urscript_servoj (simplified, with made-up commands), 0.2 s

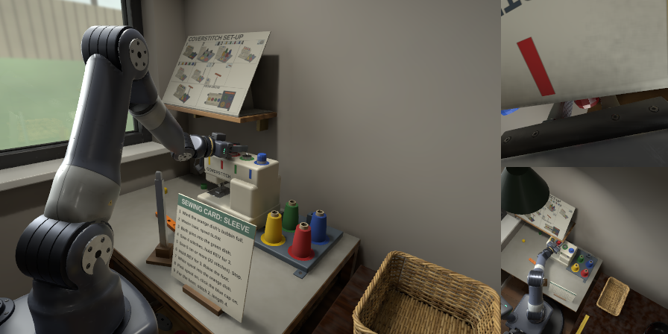R joints -25 34 97 -125 46 141, 649 128 259, 97 -20 -15, 21 98 -1, 36. Torso joints 421. Base. Camera -62 -491 520, 74 59 -33, 64 -77 4
servoj([-0.4324, 0.5879, 1.7014, -2.1798, 0.8041, 2.4639])
rq_move(171)
set_torso([0.421])
set_base([0.000, 0.000, 0.0000])

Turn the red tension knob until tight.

servoj([-0.4313, 0.6129, 1.6586, -2.1628, 0.7983, 2.4414])
rq_move(174)
set_base([0.000, 0.000, -0.0005])
